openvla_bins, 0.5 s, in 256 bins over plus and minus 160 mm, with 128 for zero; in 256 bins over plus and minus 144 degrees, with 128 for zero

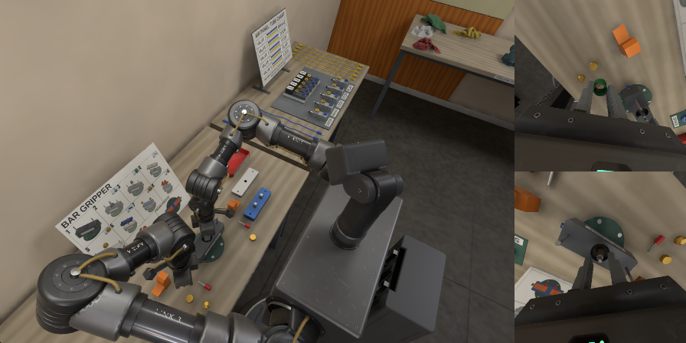R -183 221 1070, -9 64 76, 29 75 -60, 28. L -225 328 919, -9 64 76, -28 -75 59, 24. Base. Camera 1886, 9 -64 -76

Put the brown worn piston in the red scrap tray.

127 137 139 128 128 128 64 128 128 128 128 128 128 45 128 128 128
